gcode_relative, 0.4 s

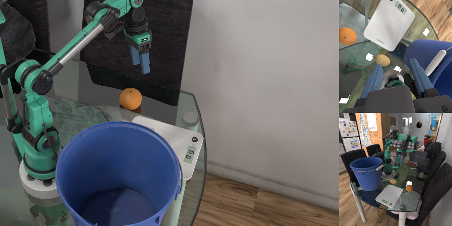R 287 28 301, 0 -33 -95, 2 -95 33, 44. Camera -155 -771 1275, 35 51 -79, 88 -48 8

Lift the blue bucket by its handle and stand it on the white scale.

G91 G1 X-7.0 Y-24.9 Z-19.8 A-16.5 B0.1 C1.4 S40.0
